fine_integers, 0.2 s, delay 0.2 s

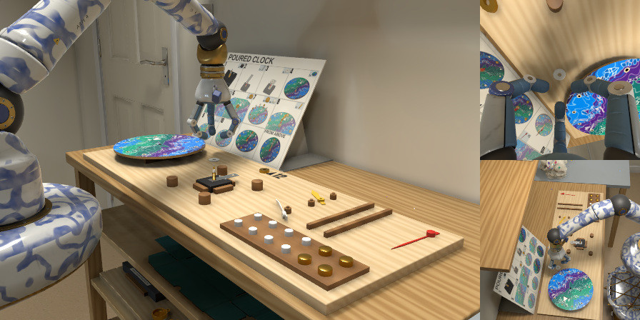R 588 174 78, -1 0 -100, -54 84 0, 37, tips 0 -27 133, 23 13 133, -23 13 133. Base. Camera -53 -805 355, 57 77 -28, 80 -60 -1
58811,17362,7782,8766,-30077,-23,3690,0,-2659,13285,2268,1345,13252,-2296,1303,13281,0,0,0

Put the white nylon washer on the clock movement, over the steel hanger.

58869,17293,3236,8766,-30073,-33,3720,0,-2650,13282,2293,1336,13306,-2261,1332,13299,-1,5,2
